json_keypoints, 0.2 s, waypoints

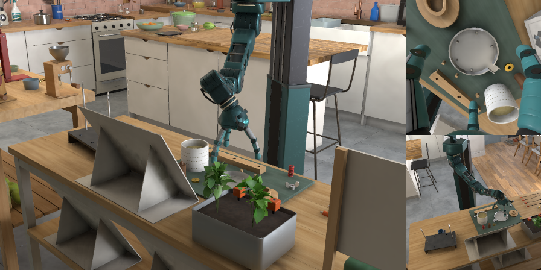R 308 514 128, 0 0 -100, 83 -55 0, 148, tips 0 -84 153, 73 42 153, -73 42 152. Base. Camera 778 1880 713, -24 -91 -34, -97 26 0
{"arm": {"points": [308.2, 513.6, 247.6, 237.9, 560.0, 127.9, 377.9, 467.6, 127.4], "thumb": [0.0, -84.2, 152.6], "index": [72.8, 42.1, 152.9], "middle": [-72.9, 42.1, 152.3]}, "base": [0.0, 0.0, 0.000]}

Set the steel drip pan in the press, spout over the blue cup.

{"arm": {"points": [308.2, 513.7, 224.5, 237.9, 560.2, 104.7, 378.0, 467.8, 104.2], "thumb": [0.0, -83.4, 152.7], "index": [72.0, 41.9, 152.5], "middle": [-72.7, 42.4, 152.4]}, "base": [0.2, 0.0, 0.000]}
